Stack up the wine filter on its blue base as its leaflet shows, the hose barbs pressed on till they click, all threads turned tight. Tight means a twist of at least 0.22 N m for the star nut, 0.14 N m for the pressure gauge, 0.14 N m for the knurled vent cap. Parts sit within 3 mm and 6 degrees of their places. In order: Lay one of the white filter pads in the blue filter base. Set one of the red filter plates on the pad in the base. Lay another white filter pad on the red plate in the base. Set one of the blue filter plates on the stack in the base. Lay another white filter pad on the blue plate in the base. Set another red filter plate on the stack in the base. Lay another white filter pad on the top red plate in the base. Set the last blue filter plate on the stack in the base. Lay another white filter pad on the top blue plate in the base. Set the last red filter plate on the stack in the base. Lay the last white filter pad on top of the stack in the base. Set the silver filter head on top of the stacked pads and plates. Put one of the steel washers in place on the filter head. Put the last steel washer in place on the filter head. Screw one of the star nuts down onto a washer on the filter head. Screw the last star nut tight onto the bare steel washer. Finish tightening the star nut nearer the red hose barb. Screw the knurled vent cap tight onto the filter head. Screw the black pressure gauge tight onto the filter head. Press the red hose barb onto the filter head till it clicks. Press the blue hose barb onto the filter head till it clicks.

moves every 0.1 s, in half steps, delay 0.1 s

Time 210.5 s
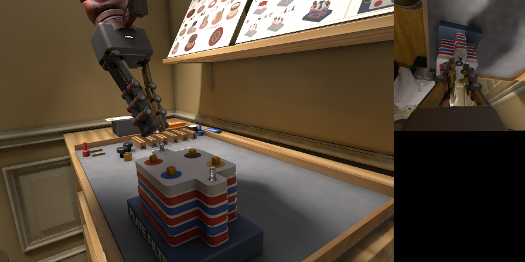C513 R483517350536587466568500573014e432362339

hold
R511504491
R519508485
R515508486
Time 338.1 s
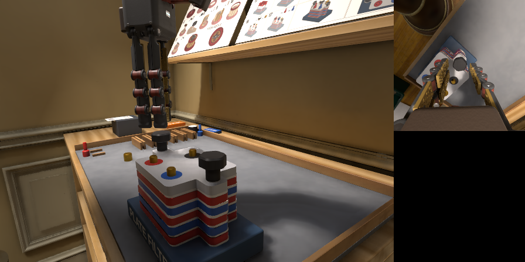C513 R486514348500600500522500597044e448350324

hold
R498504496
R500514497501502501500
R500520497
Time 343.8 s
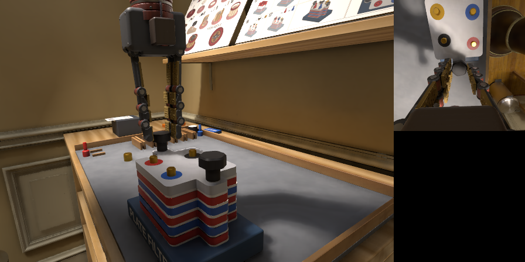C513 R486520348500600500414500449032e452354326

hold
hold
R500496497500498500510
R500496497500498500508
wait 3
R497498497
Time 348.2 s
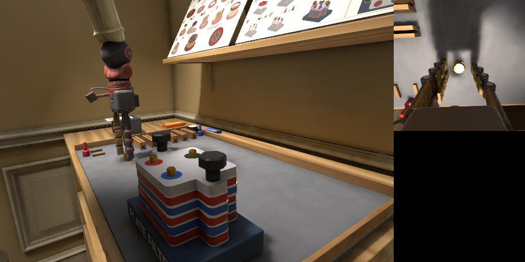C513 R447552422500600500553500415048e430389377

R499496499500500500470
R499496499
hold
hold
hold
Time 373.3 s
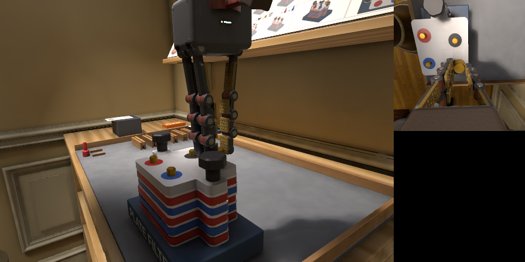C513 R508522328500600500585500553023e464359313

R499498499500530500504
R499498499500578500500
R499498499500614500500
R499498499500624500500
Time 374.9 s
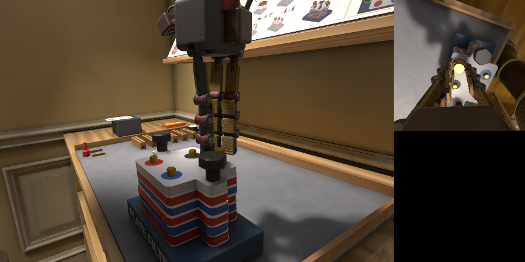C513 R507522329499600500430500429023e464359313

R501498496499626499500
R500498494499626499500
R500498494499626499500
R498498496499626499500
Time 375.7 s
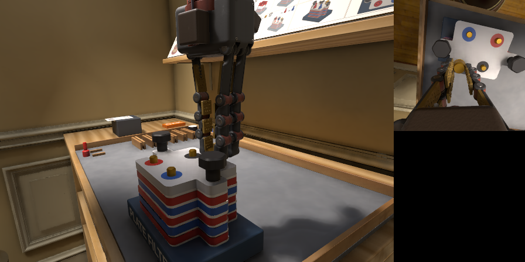C513 R508522329500600501430500572023e464359313

hold
R498496496500500500510
R498496496500500500507
hold
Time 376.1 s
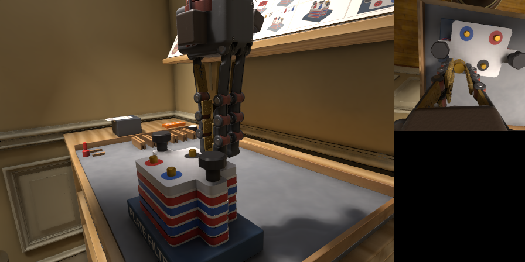C513 R508522329500600501433500574023e464359313

hold
hold
R499498499500472500500
R499498499500430500500
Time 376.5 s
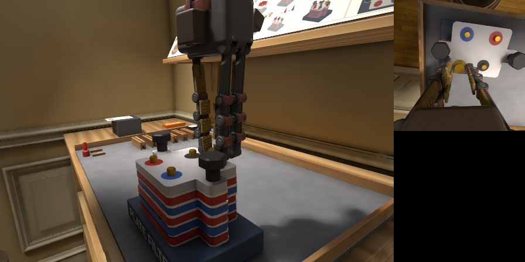C513 R508522329500600500433500574030e464359313

R497498497500400500500
R497496497500392500500
R498496496500390500500
R500498497500390500500
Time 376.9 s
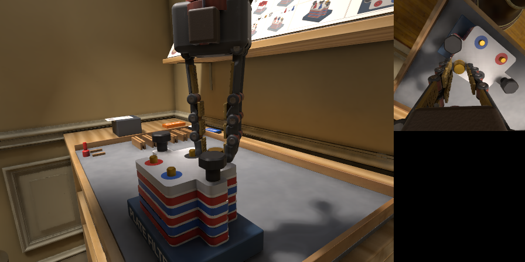C513 R508522329500600500401500514030e464359313

R500498497500390500500
R499498499501390501486
R499496499501416501500
R497496497500458500500
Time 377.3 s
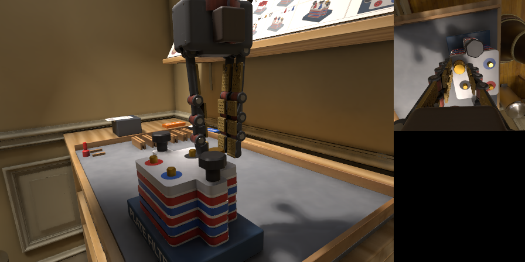C513 R508522329500600500414500448030e464359313

hold
hold
hold
hold
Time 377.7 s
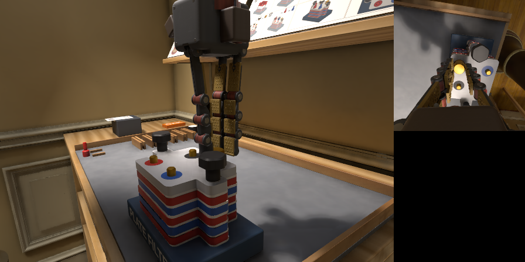C513 R508522329500600500425500433023e464359314

hold
R500498497500500500504
R500498497500512500500
R500498497501530499500
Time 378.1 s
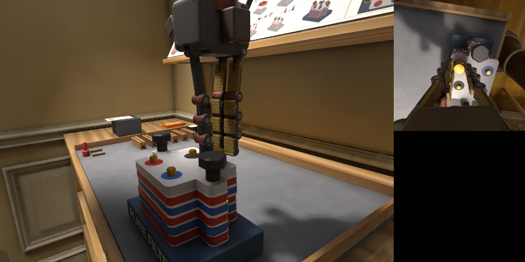C513 R508522329500600500425500434023e464359314

R499498499501544499500
R499498499500550500500
R499498499500550500500
R499498499501548499500
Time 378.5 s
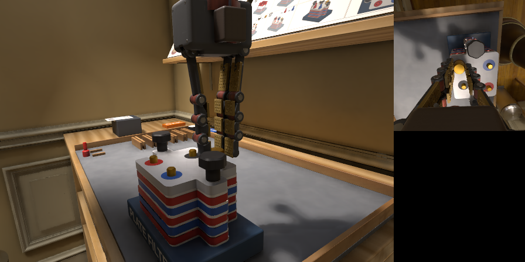C513 R508522329500600500409500460023e464359313

R499498499501548499500
R499498499500550500500
R499498499500550500500
R499498499500550500500
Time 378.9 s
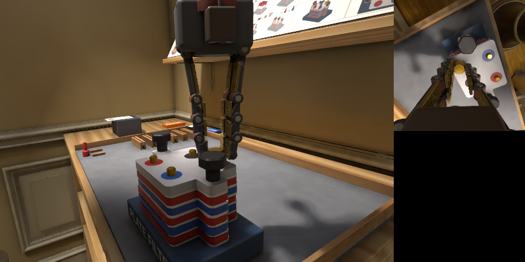C513 R508522329500600500401500488023e464359313

R499498499500542500500
R499496499500530500500
R500496497501520499500
R500496497501518499500
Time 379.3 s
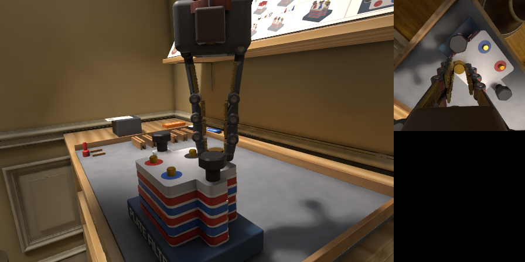C513 R508522329500600500401500517023e464359313

R500496497500518500500
R500496497500518500500
R500496497500518500500
R500498497500498500500
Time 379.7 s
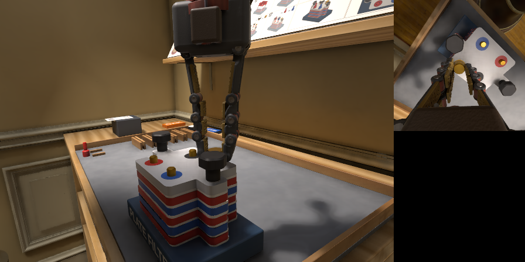C513 R508522329500600500404500528023e464359313

hold
hold
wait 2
R498496496500498500510
R498496496500498500507
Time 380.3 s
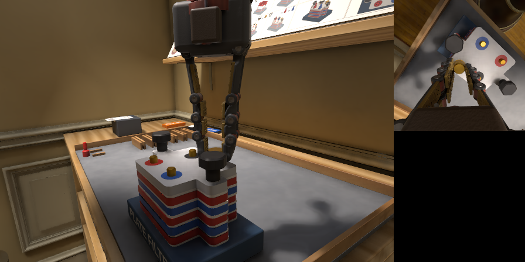C513 R508522329499600500404499528023e464359313

hold
hold
hold
R499498499
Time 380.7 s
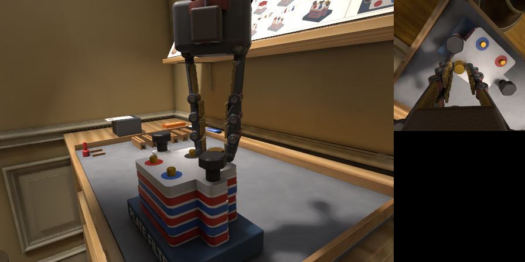C513 R508522329499600500404499527033e464359313

hold
hold
hold
R497480497500500500520
R497464500501498499500
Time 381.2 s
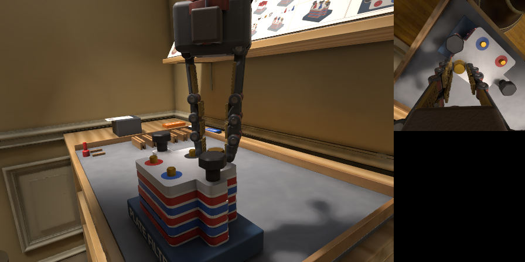C513 R508522329499600500404499527030e464359313

R498464514501482496500
R496480531502464494500
R496490544502450491500
R493490550502446491500
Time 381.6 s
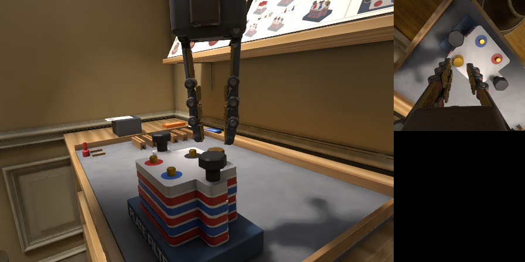C513 R507517332502600501401502515033e460355314

R492488552502446491500
R492488554504446490500
R491492559504446490500
R491494564502446489500
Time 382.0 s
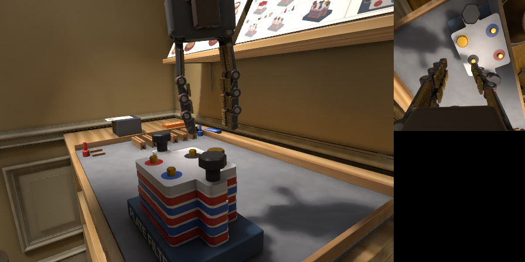C513 R506515345509600504404510472050e455354320

R491494570499446489500
R492496576499446489500
R489498581499446489500
R490500587499446489500
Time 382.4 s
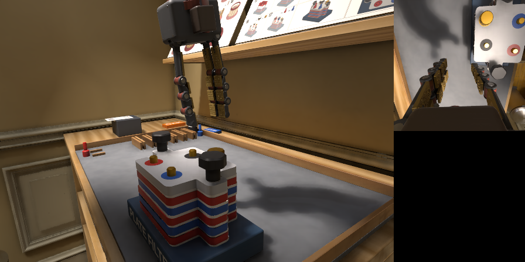C513 R505515360514599508423516438050e452355328

R487500593498446487500
R488502599496446486500
R486504603496448486500
R487506608496450486500
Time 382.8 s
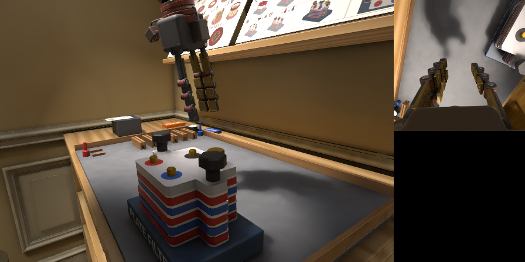C513 R503516377519598510450519416050e450358335

R484510609496452486500
R485510610496456486500
R485512607498460487500
R487512608496462489500
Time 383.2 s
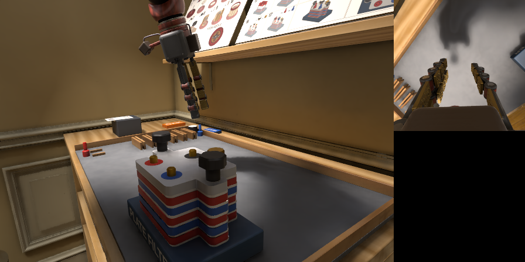C513 R501519404525596514487518402050e445366350

R485514607496464489500
R487514608496466489500
R487516606496470489500
R488514607496472489500
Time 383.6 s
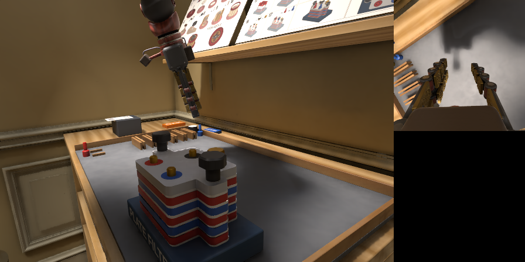C513 R499522424528595516510514402050e443373359

R485518607497474492500
R487518608497476492500
R487520606497478492500
R487520606499480492500
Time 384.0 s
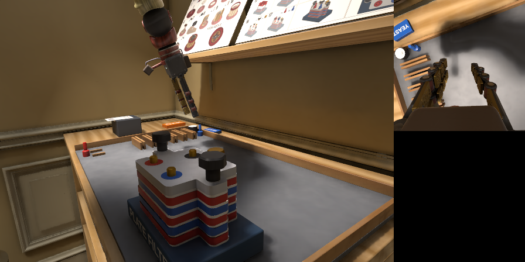C513 R497526447530594518529509405050e441384371

R487522606498480493500
R487524606498482493500
R486524603500484494500
R486526600500486494500
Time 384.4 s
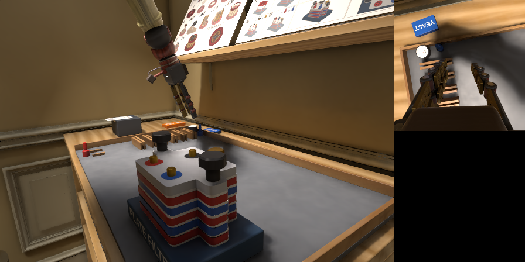C513 R495532469532593519542504409050e438399382

R490524593500488494500
R491524583500488494500
R492518563501490496500
R494512543
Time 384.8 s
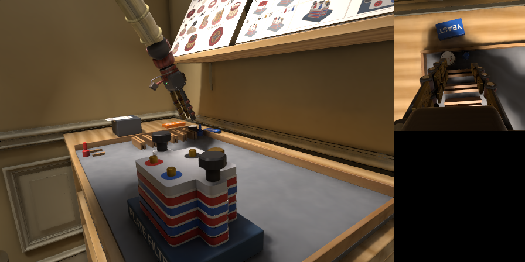C513 R493538491534592520551500414050e435423392

R496502520501498499500
hold
hold
hold
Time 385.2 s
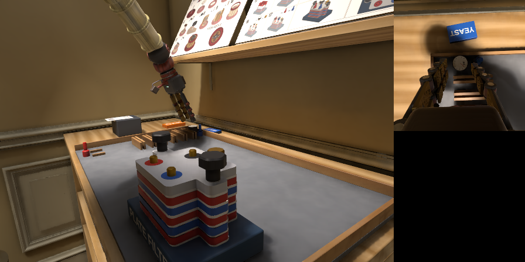C513 R492540496534592520553499415050e435428393

hold
hold
R500494494
hold
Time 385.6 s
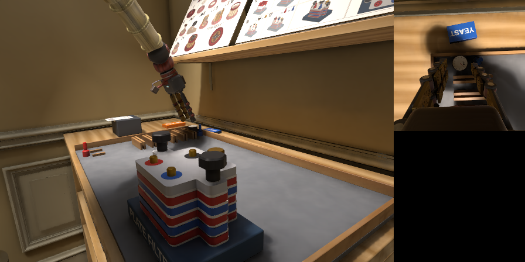C513 R492540496534592521553499415050e435428393

hold
hold
R498500493504500496500
R500506494508500491500
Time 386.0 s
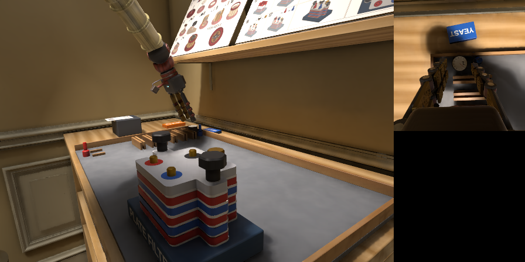C513 R492540496535591521553499415050e434427392

R499510492509500487500
R500510494509500487500
R501518496
R506524500
